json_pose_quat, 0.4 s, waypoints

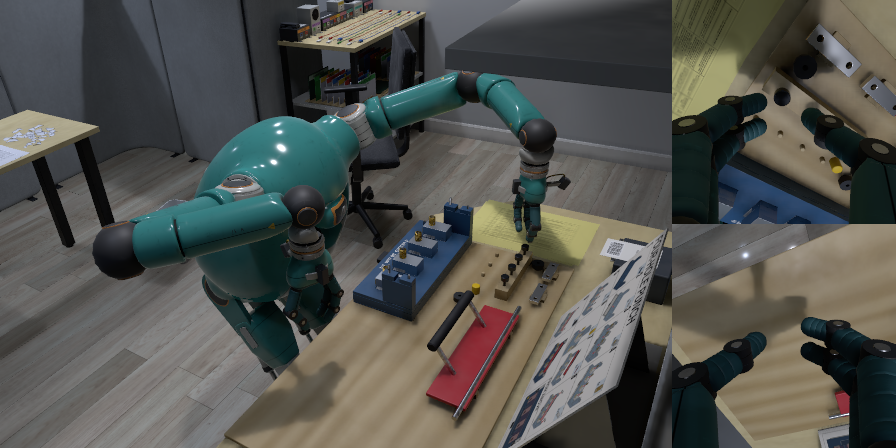R 349 -344 144, -1 -1 -100, 30 95 -1, 28, tips 0 -23 145, 12 22 146, -12 21 146. L 578 178 102, 0 0 -100, 56 -83 0, 28, tips 0 23 146, 12 -22 146, -12 -22 146. Base. Camera 886 -1003 852, -50 70 -52, 84 54 -7
{"right": {"position": [0.349, -0.344, 0.144], "rotation": [0.003, -0.152, -0.988, 0.003], "gripper": 0.028, "thumb": [0.000, -0.023, 0.145], "index": [0.012, 0.022, 0.146], "middle": [-0.012, 0.021, 0.146]}, "left": {"position": [0.578, 0.178, 0.102], "rotation": [0.002, 0.956, 0.293, -0.002], "gripper": 0.028, "thumb": [0.000, 0.023, 0.146], "index": [0.012, -0.022, 0.146], "middle": [-0.012, -0.022, 0.146]}, "base": [0.000, 0.000, 0.000]}

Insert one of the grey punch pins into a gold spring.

{"right": {"middle": [-0.012, 0.022, 0.146]}, "left": {"position": [0.579, 0.178, 0.061], "rotation": [0.003, 0.956, 0.293, 0.001], "index": [0.012, -0.022, 0.147]}}
